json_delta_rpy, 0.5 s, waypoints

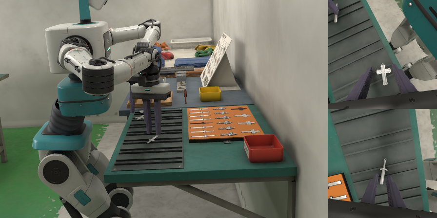R 306 -261 842, 1 0 -100, -90 44 -1, 24. L 252 5 845, -13 -33 -93, -93 37 0, 56. Base. Camera 316 -1655 1291, 2 97 -26, 100 -4 -6

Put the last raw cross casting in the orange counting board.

{"right": {"position": {"x": -1.9, "y": -0.9, "z": -18.5}, "rotation": {"roll": 0.0, "pitch": 0.3, "yaw": -0.1}}, "left": {"position": {"x": -0.6, "y": 0.0, "z": -17.9}, "rotation": {"roll": -0.1, "pitch": 0.4, "yaw": -0.1}}, "base": {"forward": -0.1, "left": -0.1, "turn_left": 0.0}}
